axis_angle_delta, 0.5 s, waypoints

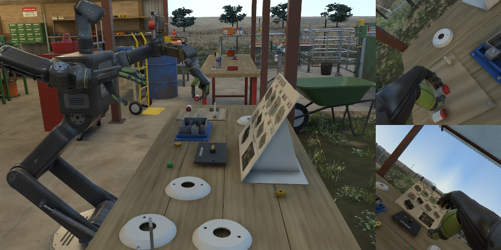R 330 -400 245, 67 19 -71, 69 19 70, 70, tips 15 5 125, 21 89 126, 4 89 125, -12 90 122, -27 91 108. L 481 238 94, -26 0 -97, -97 1 26, 20, tips 15 -26 124, 23 -61 125, 6 -61 125, -10 -43 56, -22 -42 51. Base. Camera 636 -1460 460, -12 95 -29, 99 12 -3

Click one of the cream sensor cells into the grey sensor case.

right position: 0.1 -0.1 -0.1; gripper: 6.9; thumb: 0.0 0.0 0.0; index: 0.0 0.0 0.0; middle: 0.0 0.0 0.0; ring: 0.0 0.0 0.0; little: 0.0 0.0 0.0
left position: -0.7 -19.8 -0.3; rotation: -0.86 0.26 0.43 0.7; gripper: 0.5; thumb: 0.1 -1.6 -0.4; index: -0.1 0.8 -0.2; middle: -0.1 0.8 -0.3; ring: 0.0 0.0 0.0; little: 0.1 0.0 0.0
base: 0.0 0.0 0.0
